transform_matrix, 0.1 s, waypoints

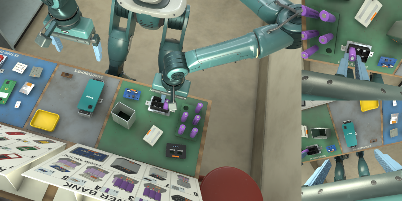R 406 -94 252, 0 0 -100, 0 -100 0, 110. L 398 183 75, 0 -1 -100, -1 -100 1, 17. Base. Camera 774 196 815, -44 -8 -90, -26 97 4
right matrix: 1.000 0.000 0.000 0.406 0.000 -1.000 0.000 -0.094 0.000 0.000 -1.000 0.252; gripper: 0.110
left matrix: 1.000 -0.007 0.003 0.398 -0.007 -1.000 -0.006 0.183 0.003 0.006 -1.000 0.075; gripper: 0.017
base: 0.000 0.000 0.000

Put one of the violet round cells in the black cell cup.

left matrix: 1.000 0.001 0.000 0.398 0.001 -1.000 -0.001 0.183 0.000 0.001 -1.000 0.074; gripper: 0.009
